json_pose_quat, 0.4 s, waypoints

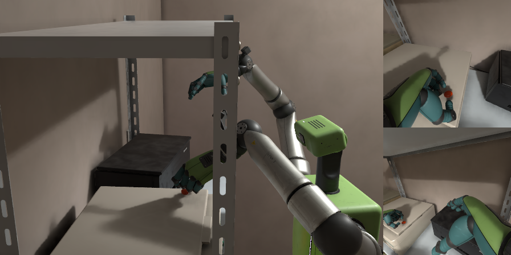R 389 -216 358, 25 69 -68, 96 -9 27, 96, tips 15 -12 123, 21 106 124, 4 106 125, -13 107 122, -28 104 102. L 502 110 183, 22 -48 -85, -90 -43 0, 19, tips 16 -23 106, 17 -71 108, 6 -44 74, -10 -40 66, -21 -39 60. Camera 630 1161 640, -13 -96 -27, -99 13 -1
{"right": {"position": [0.389, -0.216, 0.358], "rotation": [0.166, -0.640, -0.654, -0.367], "gripper": 0.096, "thumb": [0.015, -0.012, 0.123], "index": [0.021, 0.106, 0.124], "middle": [0.004, 0.106, 0.125], "ring": [-0.013, 0.107, 0.122], "little": [-0.028, 0.104, 0.102]}, "left": {"position": [0.502, 0.110, 0.183], "rotation": [0.149, 0.812, -0.514, 0.233], "gripper": 0.019, "thumb": [0.016, -0.023, 0.106], "index": [0.017, -0.071, 0.108], "middle": [0.006, -0.044, 0.074], "ring": [-0.010, -0.040, 0.066], "little": [-0.021, -0.039, 0.060]}}

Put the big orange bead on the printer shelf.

{"left": {"position": [0.503, 0.109, 0.180], "rotation": [0.153, 0.803, -0.527, 0.231], "gripper": 0.020, "index": [0.016, -0.072, 0.108], "middle": [0.006, -0.044, 0.073], "ring": [-0.010, -0.040, 0.067]}}
